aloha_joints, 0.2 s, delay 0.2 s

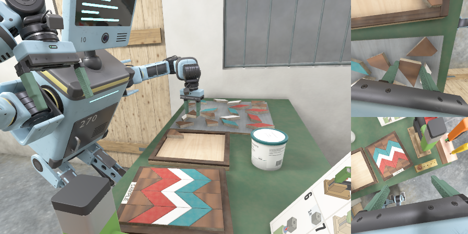R joints 163 66 -77 120 -70 115 -123, 399 -332 331, 33 -8 -94, -1 -100 8, 110. L joints 134 63 -95 120 95 -91 -43, 456 298 72, -1 0 -100, -99 16 1, 54. Torso joints 265. Base. Camera 814 -640 444, -41 84 -36, 91 41 -7
[2.343, 1.105, -1.654, 2.087, 1.661, -1.586, -0.748, 0.49, 2.848, 1.148, -1.341, 2.091, -1.221, 2.011, -2.142, 1.00, 0.265, 0.000, 0.000, 0.000]

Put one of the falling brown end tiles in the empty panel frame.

[2.336, 0.967, -1.646, 2.126, 1.668, -1.566, -0.874, 0.47, 2.846, 1.150, -1.342, 2.093, -1.223, 2.009, -2.143, 1.00, 0.266, 0.000, 0.000, 0.000]
